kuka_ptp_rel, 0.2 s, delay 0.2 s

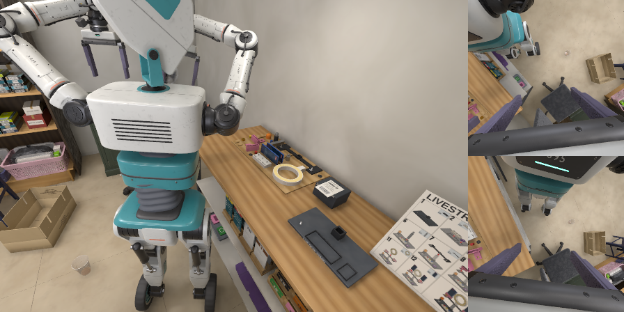R joints 133 14 -98 78 -40 95 -113, 387 1 445, -12 17 -98, 3 98 17, 128. L joints -11 135 45 99 -40 104 -141, 339 282 471, 0 0 -100, 0 100 0, 128. Torso joints 396. Base. Camera -614 -260 720, 83 -2 -56, 2 -100 6

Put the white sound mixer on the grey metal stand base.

R: PTP_REL {A1 -6.33, A2 4.80, A3 4.21, A4 1.91, A5 -2.00, A6 -1.50, A7 1.41}
